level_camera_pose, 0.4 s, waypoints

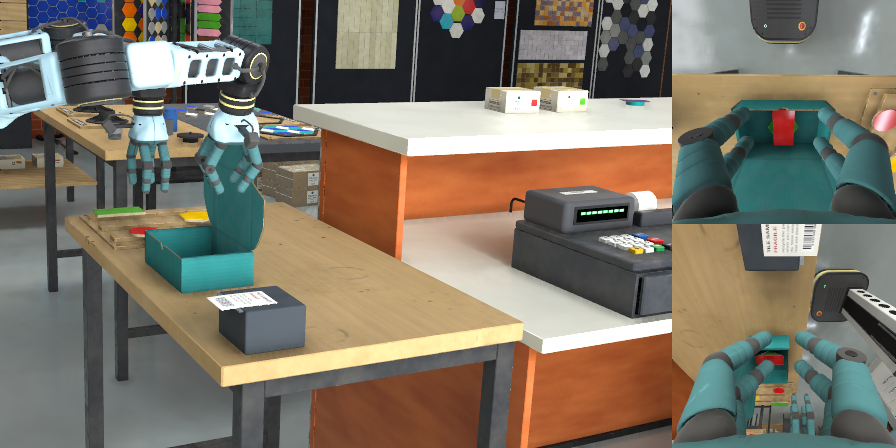R -174 343 1700, -12 97 23, -88 0 -47, 24, tips 19 -20 131, 19 20 131, -19 20 131, -19 -20 131. L -353 400 1940, 0 100 0, -46 0 89, 70, tips 19 43 131, 19 -43 131, -19 -43 131, -19 43 131. Base. Camera 581, 1 24 97, 100 -4 0
R456586675488597523412500453024t500500500i500500500m500500500r500500500 L412600735500600500454500589070t500500500i500500500m500500500r500500500 B500500500

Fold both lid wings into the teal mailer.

R462590686488597523412500453024 L413600749503600500471501596044t500486500i500513500m500511500r500487500
